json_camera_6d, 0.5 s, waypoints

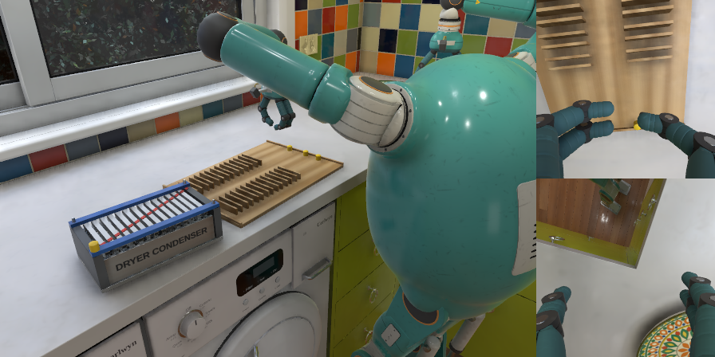R 527 -300 1289, 2 89 45, -90 -18 40, 126, tips 0 -75 146, 12 74 147, -12 74 147. L 21 -148 1220, 3 90 44, -63 -32 71, 24, tips 0 21 129, 12 -20 131, -12 -20 131. Base. Camera 525, -3 -89 -45
{"right": {"position": [0.527, -0.300, 1.289], "rotation": [-0.432, 0.416, -0.800, -0.901, -0.176, 0.396], "gripper": 0.126, "thumb": [0.000, -0.075, 0.146], "index": [0.012, 0.074, 0.147], "middle": [-0.012, 0.074, 0.147]}, "left": {"position": [0.021, -0.148, 1.220], "rotation": [-0.775, 0.297, -0.558, -0.631, -0.322, 0.706], "gripper": 0.024, "thumb": [0.000, 0.021, 0.129], "index": [0.012, -0.020, 0.131], "middle": [-0.012, -0.020, 0.131]}, "base": [0.000, 0.000, 0.000]}

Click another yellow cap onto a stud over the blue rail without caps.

{"right": {"position": [0.527, -0.299, 1.289], "rotation": [-0.431, 0.414, -0.802, -0.902, -0.176, 0.395], "gripper": 0.126, "thumb": [0.000, -0.075, 0.146], "index": [0.012, 0.074, 0.147], "middle": [-0.012, 0.074, 0.147]}, "left": {"position": [0.067, -0.151, 1.301], "rotation": [-0.775, 0.300, -0.557, -0.632, -0.326, 0.703], "gripper": 0.024, "thumb": [0.000, 0.020, 0.130], "index": [0.012, -0.020, 0.130], "middle": [-0.012, -0.020, 0.131]}, "base": [0.000, 0.000, 0.000]}
